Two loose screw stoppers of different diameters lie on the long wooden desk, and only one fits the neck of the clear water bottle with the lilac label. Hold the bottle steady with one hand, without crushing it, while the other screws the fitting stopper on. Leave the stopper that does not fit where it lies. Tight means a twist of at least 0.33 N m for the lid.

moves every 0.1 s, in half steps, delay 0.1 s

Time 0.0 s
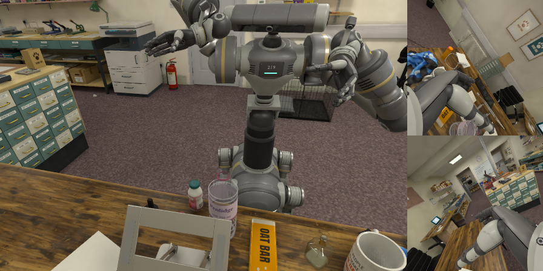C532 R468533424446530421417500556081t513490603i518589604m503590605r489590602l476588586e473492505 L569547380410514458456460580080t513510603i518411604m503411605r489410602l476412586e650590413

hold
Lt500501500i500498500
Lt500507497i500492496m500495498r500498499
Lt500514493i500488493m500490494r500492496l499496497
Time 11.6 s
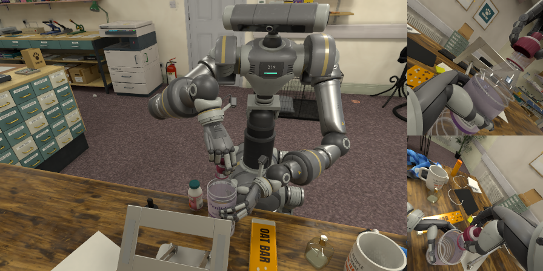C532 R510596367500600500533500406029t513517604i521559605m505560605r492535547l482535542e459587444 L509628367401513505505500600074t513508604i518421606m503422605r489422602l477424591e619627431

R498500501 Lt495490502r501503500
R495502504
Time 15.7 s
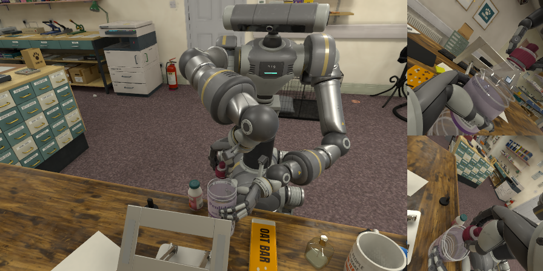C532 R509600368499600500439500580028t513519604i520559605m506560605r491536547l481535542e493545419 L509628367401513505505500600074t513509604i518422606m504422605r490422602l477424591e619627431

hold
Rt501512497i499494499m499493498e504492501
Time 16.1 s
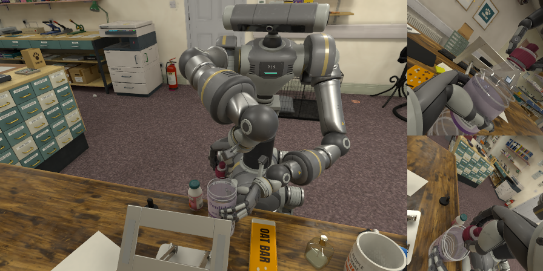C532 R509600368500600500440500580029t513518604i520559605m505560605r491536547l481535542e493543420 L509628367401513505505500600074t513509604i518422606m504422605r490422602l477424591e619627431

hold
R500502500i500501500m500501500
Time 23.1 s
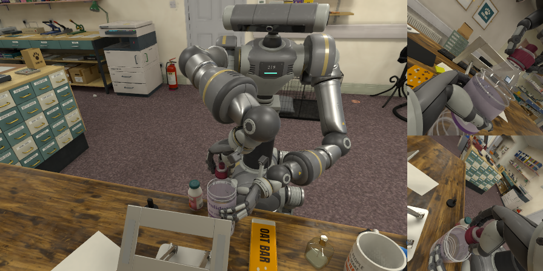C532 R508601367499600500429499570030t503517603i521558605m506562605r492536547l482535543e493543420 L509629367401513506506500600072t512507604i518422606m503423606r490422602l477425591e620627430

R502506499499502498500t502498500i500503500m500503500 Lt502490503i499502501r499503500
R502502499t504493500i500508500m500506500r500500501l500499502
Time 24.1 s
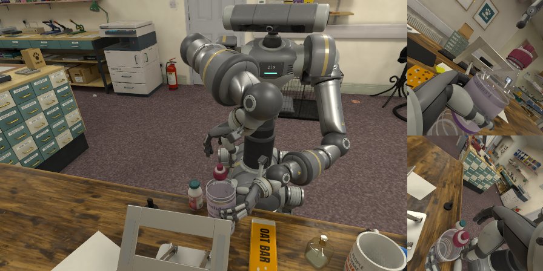C532 R508588367500600500429500571063t512502604i520577605m505578605r492534554l481534549e495534422 L509628367401513505505500600073t514507604i517421606m503423605r489423602l477425591e619627431

Rl501499502
Rl501499501 Lm501506500r500502500
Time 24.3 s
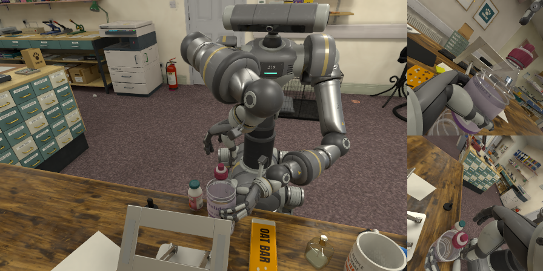C532 R508588367500600500429500571062t512502604i520577605m505577605r492534555l482533549e495535422 L509629367401513505505500600073t513508604i517421606m503423605r490423603l477425591e619627431

hold
hold
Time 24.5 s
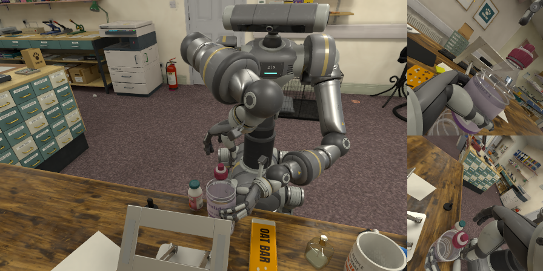C532 R508588367500600500429500571062t512502604i520577605m505577605r492533555l482533550e495535422 L509629367401513505505500600073t513508604i517421606m503422606r490422603l477425591e619627431

R500496500500498500500t501497500i500503500m500503500 Lt499495501i500501500m500503500r500501500
R499488503500492500500t501494500i500506500m500506500 Lt501500500i499500500m499500500r500501500
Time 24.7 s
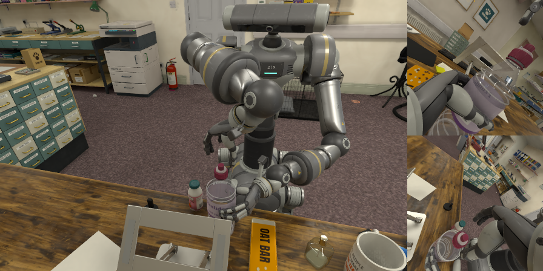C532 R508587367500600500429500570064t512501604i520577605m505578605r492533555l482533550e495534422 L509629367401513505505500600073t513508604i517421606m503422606r490422603l477425591e619627431

R498482511500488500500t500492500i500507500m500508500 Lt500501500i500499500r500499500l500499500
R495480521500484500500t500494500i500506500e480470520 Lm500499500
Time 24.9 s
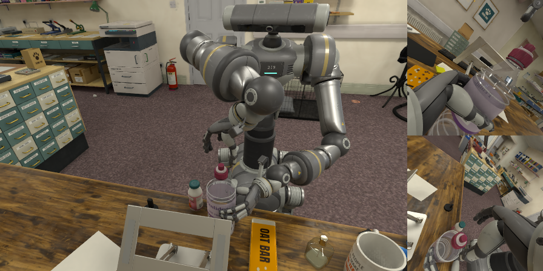C532 R508585368500600500426500567074t513496604i520583605m505583605r492533555l482533550e493533423 L509629367401513505505500600076t514510603i517420606m503421606r490422603l477424591e619627431

R491482533500478500500 L500500500500502500500t499500500i500499500r500499500
R488486543500474500500 Lt500499500i500499500m500499500r500499500l500498500
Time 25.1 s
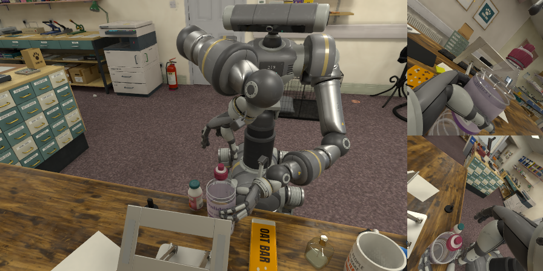C532 R507583372500600500421500561080t513493604i520586605m505585605r492533555l482533550e490529426 L509629367401513506506500600078t513511603i517419606m503420606r490421603l477423591e620627430

R487494547500474500500e458462538 L510500499t500503499i500495500m500495500r500495500l500495498
R487496547500474500500e467458539 L521498499t500506496i500489497m500486498r500487499l500492496
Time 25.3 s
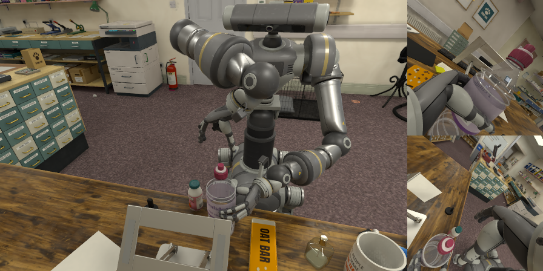C532 R505583377500600499415500552080t513493604i520586605m505585605r492533555l482533550e485525430 L510629367401513506506500600080t513511603i517417606m503419606r490419603l477422591e620626430

R488498549502472499500e464466541 L535494498t499510494i501487495m500485496r500485496l499487493
R486498550502472499500e459476540 L548490498t499509494i501488494m500486494r500487495l499486491
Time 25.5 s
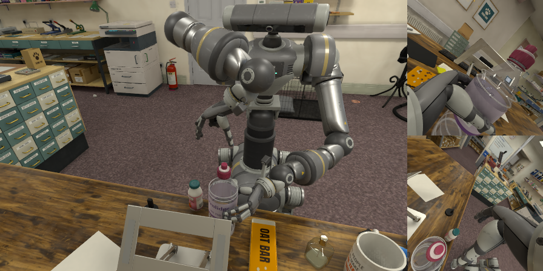C532 R504582382500600500410500543080t513493604i520586605m505585605r492533555l482533550e481521434 L514628367401513506506500600080t513516600i517409603m503408604r489409601l477416588e624626430

R485498548500474500500 L564484496t499510494i501489493m500489493r500489493l499484489
R488498545500474500500 L575476495t500509494i500489493m500490493r500489493
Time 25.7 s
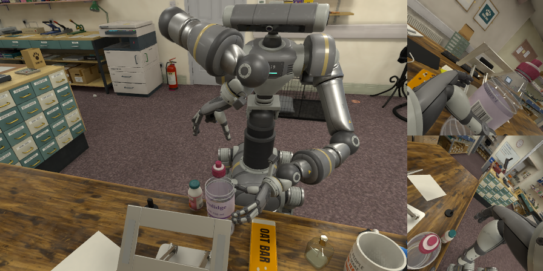C532 R502582387500600499406500534080t513493604i520586605m505585605r492533555l482533550e477519439 L520626366401514506506500600080t512522596i518402599m503401600r489402597l477408583e631624430

R491498541500478500500 L575468495t500506496
R491498535500482500500 L564468496t500502498i500496497r500496497l499496497
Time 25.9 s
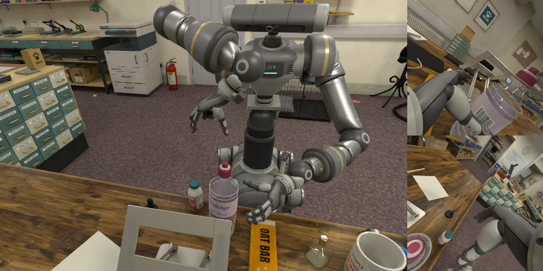C532 R501582392500600499403500525080t513493604i520586605m505585605r492533555l482533550e473518442 L529623366401513506506500600080t512528593i518396595m503396596r489395593l477403578e639621429

R492500524502486499500 L546474498t500499500l499496496
R495500515502490499500 L529482498
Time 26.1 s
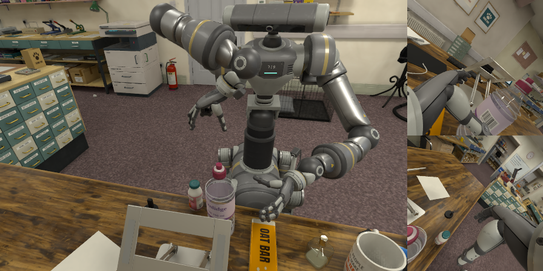C532 R500582395500600500402500519080t513493604i520586605m505585605r492533555l482533550e470517445 L534620366401514506506500600080t512528593i518395594m503395595r489394592l476400576e644618429

R498500507 L515492499
L504498501
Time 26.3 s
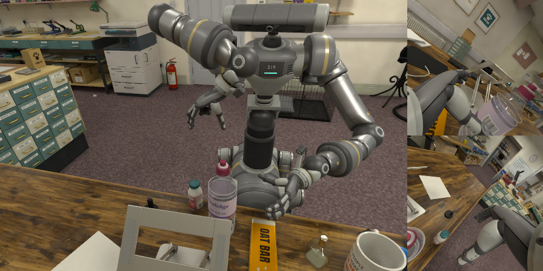C532 R500582396501600500402501517080t513493604i520586605m505585605r492533555l482533550e470517446 L536619365401514506506500600080t513527593i518395594m503395595r489394592l476399575e646617429

L500500500
hold
